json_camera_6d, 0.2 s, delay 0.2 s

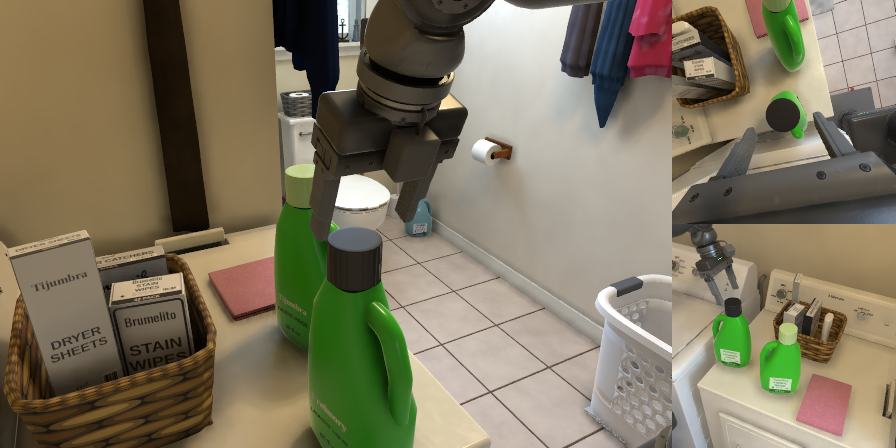R 27 -8 461, -16 71 69, 90 -19 40, 80. Camera 1410, 0 -90 -44
{"arm": {"position": [0.027, -0.008, 0.461], "rotation": [-0.412, -0.681, 0.606, 0.897, -0.186, 0.402], "gripper": 0.080}}

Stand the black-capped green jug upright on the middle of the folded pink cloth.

{"arm": {"position": [0.019, 0.021, 0.489], "rotation": [-0.412, -0.681, 0.606, 0.897, -0.186, 0.401], "gripper": 0.080}}
